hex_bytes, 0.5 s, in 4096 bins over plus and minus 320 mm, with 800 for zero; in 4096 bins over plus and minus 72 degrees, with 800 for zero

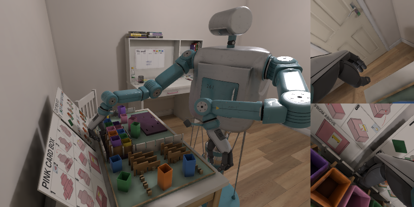R -288 499 753, 14 99 8, -89 16 -43, 4, tips 15 36 125, 24 54 126, 6 55 126. L 239 437 497, 0 100 0, -54 0 84, 25, tips 15 -27 124, 24 -67 125, 7 -67 125. Base. Camera 564, 1 37 93, 100 -2 0

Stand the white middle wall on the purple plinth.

7FA7EA799800800800FFF80A8527E57F87EA7F28017DA7EE800800800800800800BC2800800800800800800800800800800800800
